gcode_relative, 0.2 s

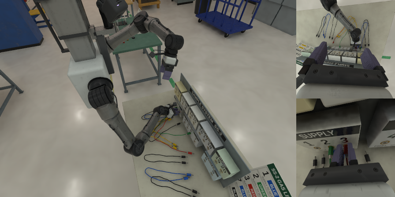R 521 -145 88, 87 6 -48, 7 -100 0, 15. L 400 -166 524, -34 -21 -92, 17 94 -28, 94. Base. Camera 175 -768 1033, 13 66 -74, 96 -26 -6

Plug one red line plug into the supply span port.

T1 G91 G1 X-3.2 Y-0.5 Z-1.0 A-0.1 B0.0 C0.2 S29.7
